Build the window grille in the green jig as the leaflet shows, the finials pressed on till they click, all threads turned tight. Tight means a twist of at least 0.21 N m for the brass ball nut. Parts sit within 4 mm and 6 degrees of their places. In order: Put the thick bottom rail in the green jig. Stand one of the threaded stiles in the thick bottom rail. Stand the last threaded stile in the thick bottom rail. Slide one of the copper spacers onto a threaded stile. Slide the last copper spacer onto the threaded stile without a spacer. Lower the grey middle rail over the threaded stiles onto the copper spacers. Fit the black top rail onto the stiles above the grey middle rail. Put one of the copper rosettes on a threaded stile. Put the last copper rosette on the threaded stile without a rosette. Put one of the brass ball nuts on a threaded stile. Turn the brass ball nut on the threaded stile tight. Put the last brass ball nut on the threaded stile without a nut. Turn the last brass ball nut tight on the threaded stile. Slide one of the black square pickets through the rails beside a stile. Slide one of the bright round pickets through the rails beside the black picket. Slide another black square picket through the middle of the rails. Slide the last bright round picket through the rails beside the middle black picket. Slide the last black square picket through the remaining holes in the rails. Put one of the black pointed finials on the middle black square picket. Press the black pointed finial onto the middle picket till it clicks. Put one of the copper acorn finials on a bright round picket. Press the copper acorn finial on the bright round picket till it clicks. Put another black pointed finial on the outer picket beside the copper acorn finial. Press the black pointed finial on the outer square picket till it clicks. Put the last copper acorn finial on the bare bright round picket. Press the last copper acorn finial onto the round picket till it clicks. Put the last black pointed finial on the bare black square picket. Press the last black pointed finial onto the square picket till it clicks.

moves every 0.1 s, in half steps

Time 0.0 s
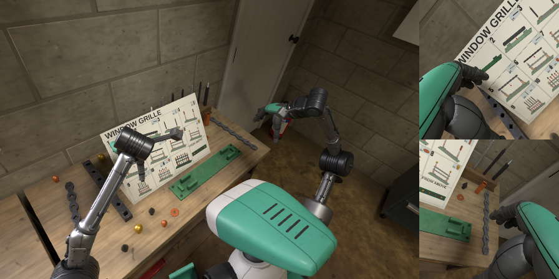C545 R576627397500600500451500587096t515488623i521606624m504606625r487607622l472604602e646641379 L470634351500600500549500413096t515512623i521394624m504394625r487393622l472396602e456644275

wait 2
R500502500 L500502500
Re510494497 Le497492490
Re516486495 L500502500e498486483
R501498498e522480491 Le499478479
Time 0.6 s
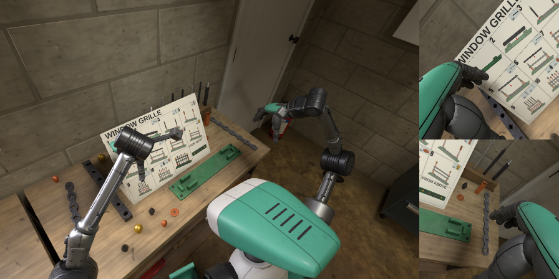C545 R576627397500600500450500587096t515488623i521606624m504606625r487607622l472604602e648640378 L470634351500600500549500413096t515512623i521394624m504394625r487393622l472396602e455642273

R500504500e522482491 Le497480478
Re523478490 Le498476476
Re527476488 L499504502e500472474
Re528472486 Le499468472
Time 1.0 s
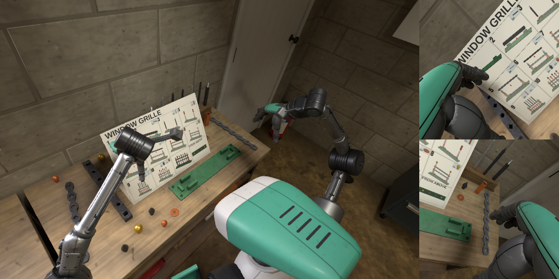C545 R575628397500600500450500587096t515488623i521606624m504606625r487607622l472604602e652635376 L470635351500600499549500413096t515512623i521394624m504394625r487393622l472396602e455637268

Re528470484 Le500466470
Re528468484 Le502466471
Re526468482 Le502464471
Re526464482 Le504462472
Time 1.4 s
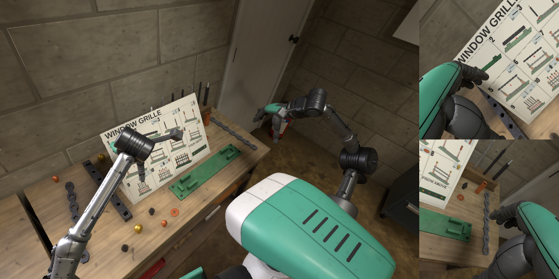C545 R576628397500600500451500587096t515488623i521606624m504606625r487607622l472604602e658628373 L471635351500600499549500413096t515512623i521394624m504394625r487393622l472396602e456630262

Re525464481 Le504462472
Re522466482 Le504462475
R500500500e520468485 L500500500e504466478
Re517470485 L498498499e504470482
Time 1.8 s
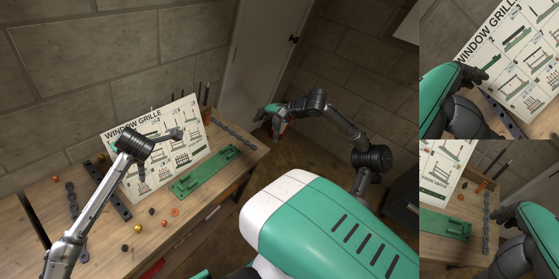C545 R576628397500600500450500587096t515488623i521606624m504606625r487607622l472604602e663621369 L470635351500600499549500413096t515512623i521394624m504394625r487393622l472396602e456622257

R502498501e515472487 Le505472484
R501498498e511478489 Le503476487
Re509480492 Le503478490
L500498500
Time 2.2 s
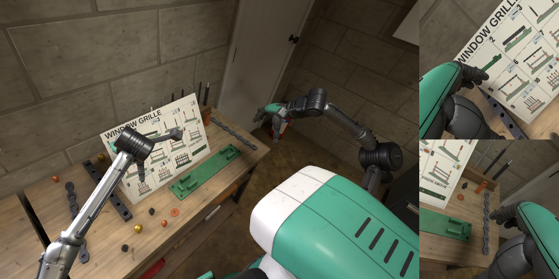C545 R576628397500600500451500587096t515488623i521606624m504606625r487607622l472604602e665616367 L470635351500600499549499413096t515512623i521394624m504394625r487393622l472396602e457617254

R501496498e504490495 L501496498e502488494
R500498500e502494497
L500494500
hold
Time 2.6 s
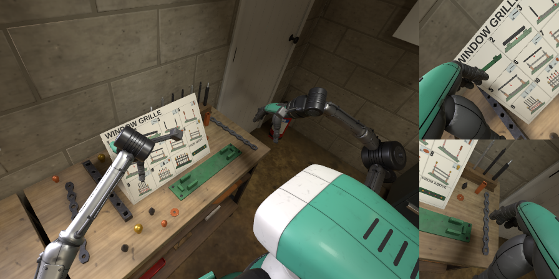C545 R576627397499600500451500587096t515488623i521606624m504606625r487607622l472604602e666614366 L470634351500600499549500413096t515512623i521394624m504394625r487393622l472396602e457615254

R501498498
hold
hold
B503499505
B510496517
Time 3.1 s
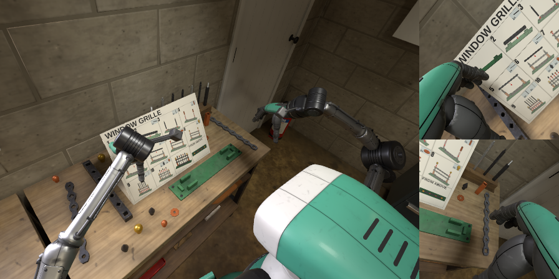C545 R575627397499600500450500586096t515488623i521606624m504606625r487607622l472604602e665615367 L470634350500600500550500414096t515512623i521394624m504394625r487393622l472396602e457615253

B519492533
B527488546
B532486555
B534486559
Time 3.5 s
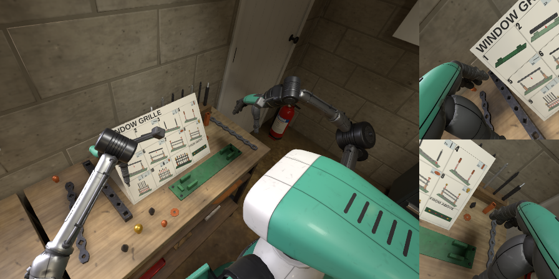C545 R555628407499600499438500579096t515488623i521606624m504606625r487607622l472604602e651615387 L457634346500600499562500421096t515512623i521394624m504394625r487393622l472396602e458615249

B534487558
B530488551
B523490540
B514494526
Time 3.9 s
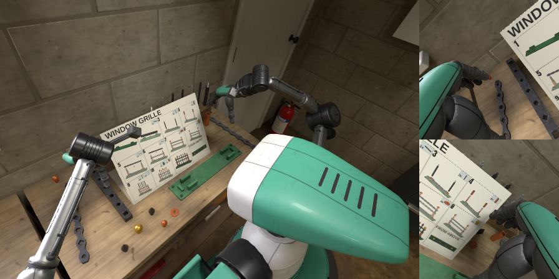C545 R533628414500600499428501570096t515488623i521606624m504606625r487607622l472604602e630615408 L445635340500600499572499430096t515512623i521394624m504394625r487393622l472396602e460615243

B506498511
hold
hold
hold
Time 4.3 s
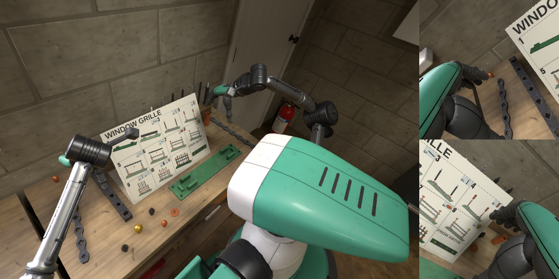C545 R532627413500600500427500569096t515488623i521606624m504606625r487607622l472604602e627614411 L445634339500600500572500431096t515512623i521394624m504394625r487393622l472396602e460615242

hold
hold
hold
hold
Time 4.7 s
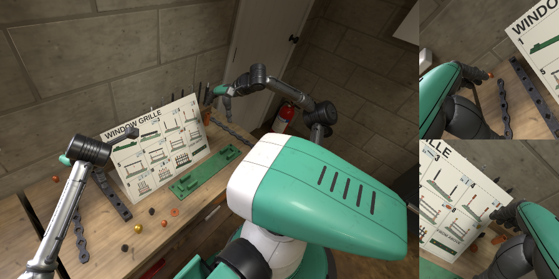C545 R532627414500600499427500569096t515488623i521606624m504606625r487607622l472604602e627615411 L445634339500600499572500431096t515512623i521394624m504394625r487393622l472396602e460615243

E497503
E480521
R500500500 L500500500 E453550
E428577
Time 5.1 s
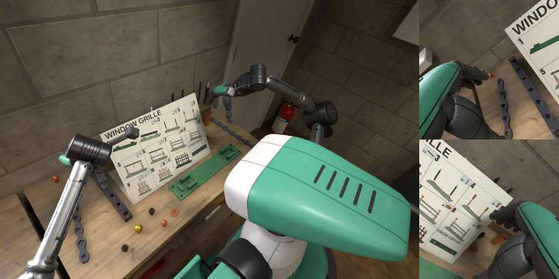C545 R532627414500600499427500569096t515488623i521606624m504606625r487607622l472604602e627615411 L445634339500600499572500431096t515512623i521394624m504394625r487393622l472396602e460615242

E418586
E432572
hold
hold
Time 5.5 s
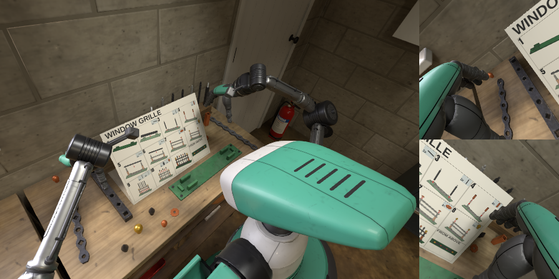C545 R532627414500600499427500569096t515488623i521606624m504606625r487607622l472604602e627615411 L445634339500600499572500431096t515512623i521394624m504394625r487393622l472396602e460615242

hold
hold
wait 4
Li501500500r500507501l500501501
Li502500500m501500500r500533498l502518507
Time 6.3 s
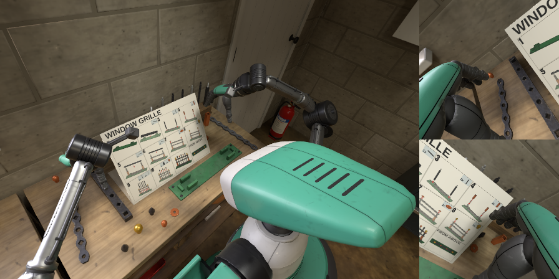C545 R532627414500600499427500569096t515488623i521606624m504606625r487607622l472604602e627615411 L445634339500600499572500431096t515512623i521394624m504394625r488395622l472396602e460615242

Lm502500500r501561474l505549500
Li502500500r502555453l507562474
Lr500530451l504543454
Lr501507470l502516461
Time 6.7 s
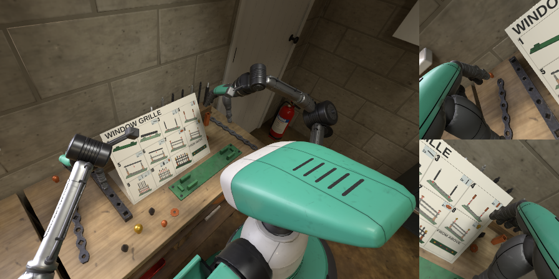C545 R532627414500600499427500569096t515488623i521606624m504606625r487607622l472604602e627615411 L445634339500600499572500431096t515512623i524395624m506394625r489460578l478461581e460615242

Lr501501489l500501483
Lr501500496
L499502502500504500500t500495501i500508501m500505500l501499496
L495508504500510500500t500490501i500514501m500511500
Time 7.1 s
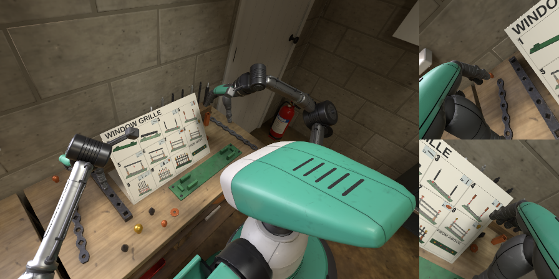C545 R532627414500600499427500569096t515488623i521606624m504606625r487607622l472604602e627615411 L445634339500600499572500431096t515512623i524395624m506394625r490460567l478462563e460615242

L489524509500520500500t500488501i500514500m500512500
L479548520500528500500t500487500i500511500m500512500l500500499
L470570530500532500500t500488500i500512500m500512500
L464582536501536498500t500487500i500513500m500512500
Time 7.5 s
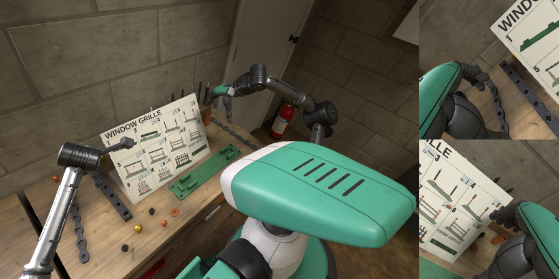C545 R532627414500600500427500569096t515488623i521606624m504606625r487607622l472604602e627615411 L441644343500600499558499419068t515495624i524414625m506411625r490460566l479461560e459619243

L464586539501536498500t500487500i500512500m500512500
L467582538500538500500t500489500i500505500m500511500e489522524
L469574535500538500500t500497500i500503500m500505500e491518525
L473566533500538500500t500498500m500504500e491516528
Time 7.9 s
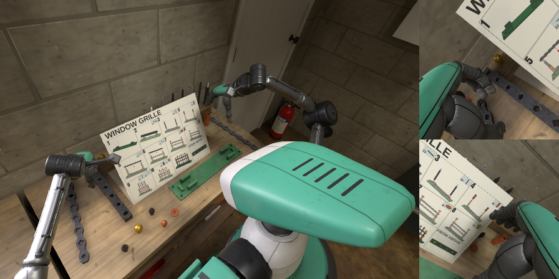C545 R532627414500600500427500569096t515488623i521606624m504606625r487607622l472604602e627615411 L434659350501600498537498407044t515483624i524425625m506424625r490460566l479461560e457624247

L477560530502536501500i500502500
L482554527502536501500t501486498i499508499m500508498r500500498l500500498
L486546524502536501500t500498500i500501500m501501500r499500500l501500500
L490540522502538501500i500498500l500500501
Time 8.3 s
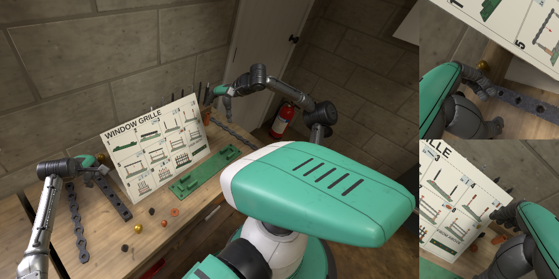C545 R532627414500600500427500569096t515488623i521606624m504606625r487607622l472604602e627615411 L430672357501600498508498400030t516475624i523430625m506429624r490460565l479461559e455629255

L494536520503538499500m500497501r500500501l500500501
L499532516503538499500
L501528513502536501500
L504524512500536500500
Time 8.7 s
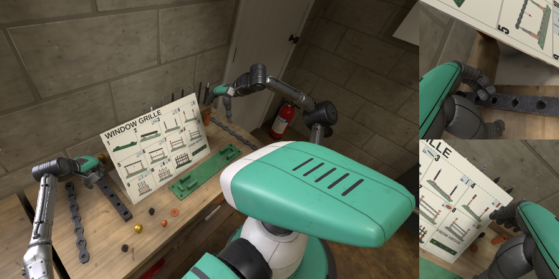C545 R532627414500600500427500569096t515488623i521606624m504606625r487607622l472604602e627615411 L429679360500600499480499402039t515480624i524426625m506427625r490460566l479461560e454633262

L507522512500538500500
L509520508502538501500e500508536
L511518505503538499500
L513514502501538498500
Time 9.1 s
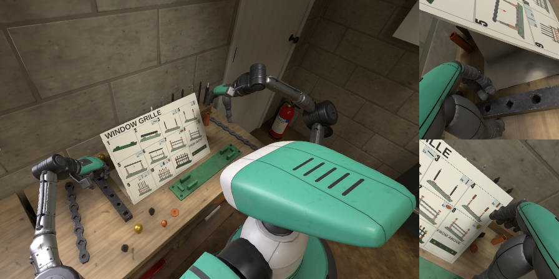C545 R532627414500600499427500569096t515488623i521606624m504606625r487607622l472604602e627614411 L430683362501600500454500411039t515480624i524426625m506427625r490460566l479461560e454636269

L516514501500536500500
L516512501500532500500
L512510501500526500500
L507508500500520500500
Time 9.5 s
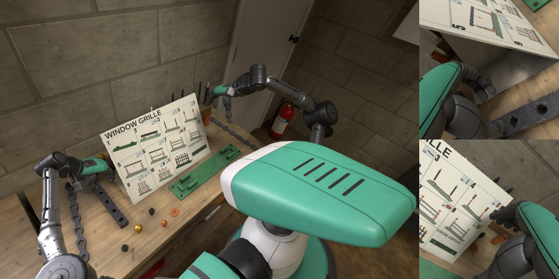C545 R532627414500600499427500569096t515488623i521606624m504606625r487607622l472604602e627614411 L433686363501600500435501424039t515480624i524426625m506427625r490460566l479461560e455638275

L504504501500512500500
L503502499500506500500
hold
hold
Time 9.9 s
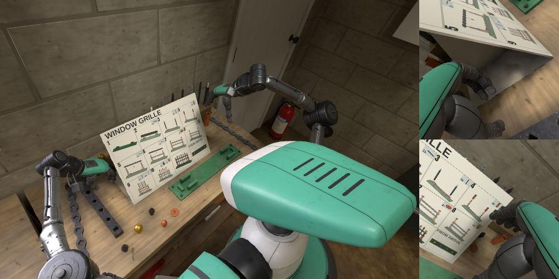C545 R532627414500600499427500569096t515488623i521606624m504606625r487607622l472604602e627614411 L434687363501600500430501428039t515480624i524426625m506427625r490460566l479461560e455639277

L487490498
L474482495499498502500
L471482476
L477488451497498501500
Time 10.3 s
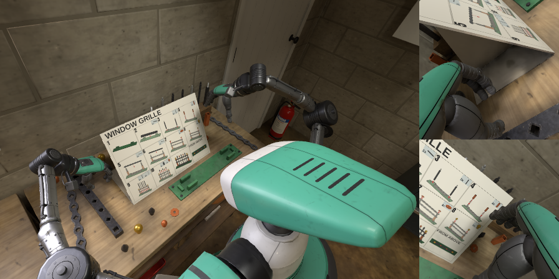C545 R532627414500600499427500569096t515488623i521606624m504606625r487607622l472604602e627614411 L430684361500600500431500428039t515480624i524426625m506427625r490460566l479461560e455638277

L486496438e492492447
L497502440498498499500
L503510456
L503512473
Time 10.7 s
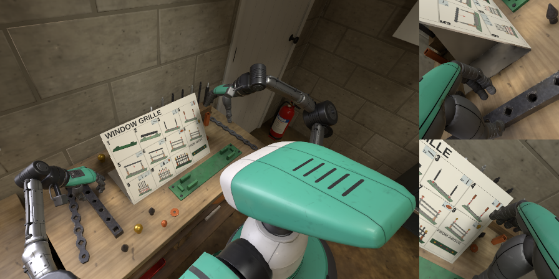C545 R532627414500600499427500569096t515488623i521606624m504606625r487607622l472604602e627615411 L428685349501600499432500427039t515480624i524426625m506427625r490460566l479461560e454637266

L501510488
hold
hold
hold
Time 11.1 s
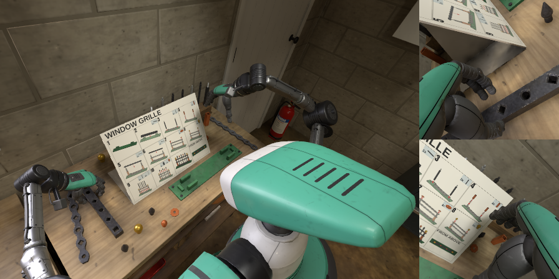C545 R532627414500600499427500569096t515488623i521606624m504606625r487607622l472604602e627615411 L428686348501600499432500427039t515480624i524426625m506427625r490460566l479461560e454638265

L502518497
L502538497
L501546498499500502500
L500538500
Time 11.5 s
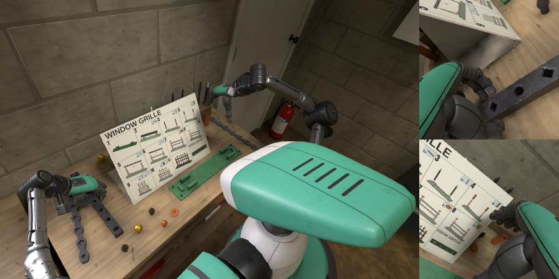C545 R532627414500600499427500569096t515488623i521606624m504606625r487607622l472604602e627615411 L429694347501600498432499427039t515480624i524426625m506427625r490460566l479461560e454640265

L503522499
hold
L500498500
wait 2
Lt500496500i500502500m500503500
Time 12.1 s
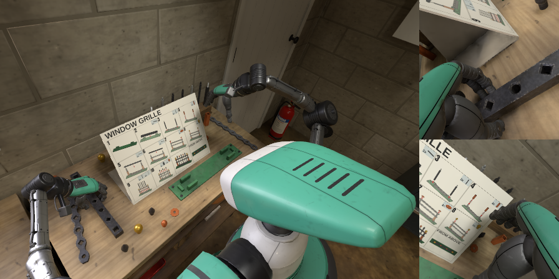C545 R532627414500600499427500569096t515488623i521606624m504606625r487607622l472604602e627615411 L429695348500600498432499427039t515480624i524426625m506427625r490460566l479461560e454641265

Lt500494500i500505500m500505500
Lm500505500
Lt500495500i500505500m500502500
Lt500496500i500499500m500499500
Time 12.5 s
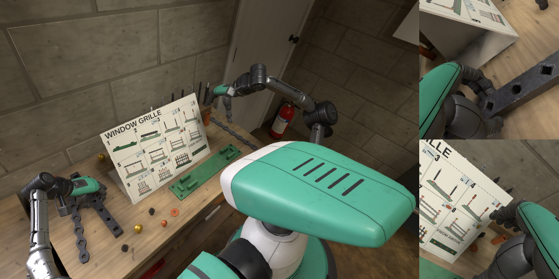C545 R532627414500600499427500569096t515488623i521606624m504606625r487607622l472604602e627615411 L429695348500600498432499427029t515474624i524430625m506430626r490460566l479461560e454641265

Lt500496500i500499500m500499500
Lt500499500i500502500m500502500
Lt501485495i499510498m500510497r500500498l500500498
Lt503469487i498518495m500518493r500500497
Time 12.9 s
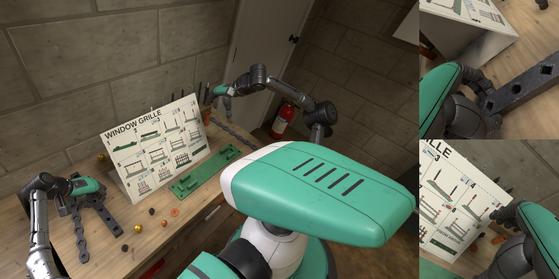C545 R532627414500600499427500569096t515488623i521606624m504606625r487607622l472604602e627615411 L429695348500600498432499427025t515471624i524431625m506431626r490460565l478461559e454641265

Lt505459480i497523492m499522490r500500497l501500497
Lt505461480r500500497
Lt505460480i497523492m499522490r500500497l501499497
Lt505461480r500500497
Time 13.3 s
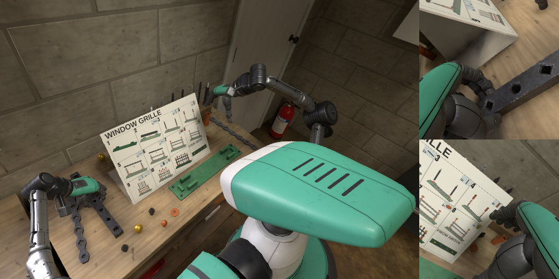C545 R532627414500600499427500569096t515488623i521606624m504606625r487607622l472604602e627615411 L429695348500600498432499427024t515470624i523431625m507431625r490460561l479460555e454641265

Lr500500497l500500498
Lr500500497l500500498
hold
Lr500499498l500499498
hold
L501498498
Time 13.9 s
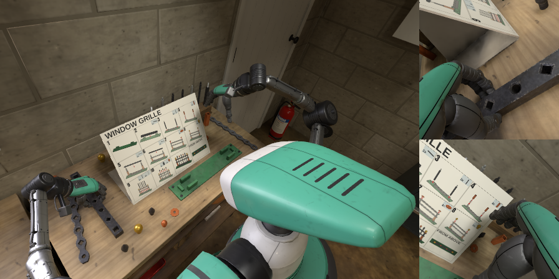C545 R532627414500600499427500569096t515488623i521606624m504606625r487607622l472604602e627615411 L429695348500600498432499427024t515470624i523431625m507431625r491459557l479459552e454641265

Lr499499499l500499499
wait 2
Lr500499499l502502504
hold
Ll502502504
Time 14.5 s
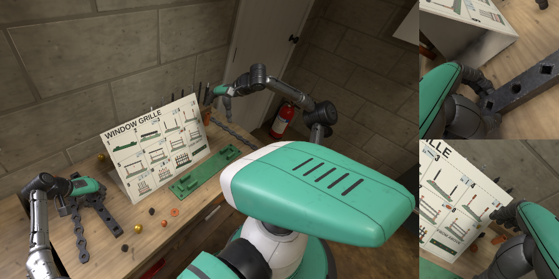C545 R532627414500600499427500569096t515488623i521606624m504606625r487607622l472604602e627615411 L429695348500600498432499427024t515470624i523431625m507431625r490458557l479461555e454641265

Ll502503503
Ll502503503
Ll502503503
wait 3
L501482498
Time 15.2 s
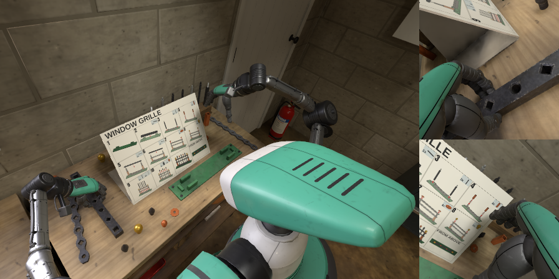C545 R532627414500600499427500569096t515488623i521606624m504606625r487607622l472604602e627615411 L429695348500600498432499427024t515470624i523431625m507431625r490458556l481465559e454641265

L501466498
L503456499
L503450502
L504452501
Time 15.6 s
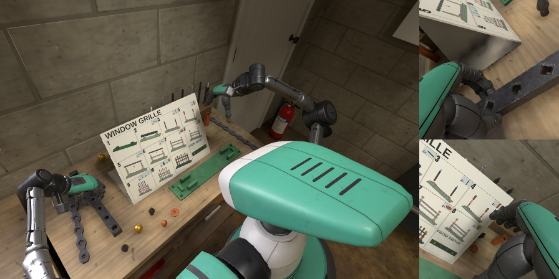C545 R532627414500600499427500569096t515488623i521606624m504606625r487607622l472604602e627615411 L429690347501600497432499427024t515470624i523431625m507431625r490458556l481465559e454640264

Le499486502
hold
hold
L514470490501498498500
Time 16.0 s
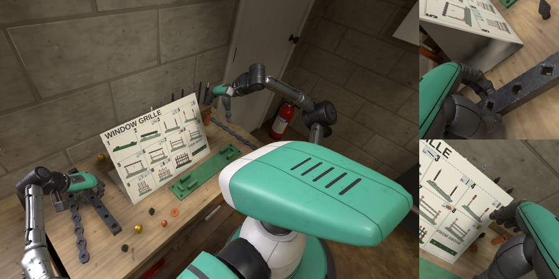C545 R532628414500600499427500569096t515488623i521606624m504606625r487607622l472604602e627615411 L429688347501600498432499427024t515470624i523431625m507431625r490458556l481465559e454638264

L526452479501496498500
L543436471502486501500
L560432468502476501500e510476420
L579426468500468500500e516474415
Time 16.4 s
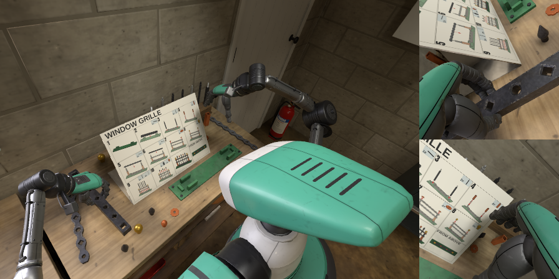C545 R532627414500600499427500569096t515488623i521606624m504606625r487607622l472604602e627615411 L438678342501600498441499419024t515470624i523432625m508431625r490458556l481465559e455635252

L592426475500464500500e521474418
L603430487500462500500
L609436496500460500500
L611442507501460498500
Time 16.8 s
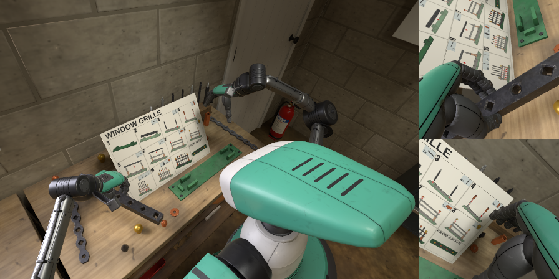C545 R532628414500600499427500569096t515488623i521606624m504606625r487607622l472604602e627614411 L459667339500600498466498406024t515470624i523432625m508431625r490458556l481465559e459631238

L611450517501460498500
L611460528500460500500
L610466537500462500500
L608474548499462497500e483460568
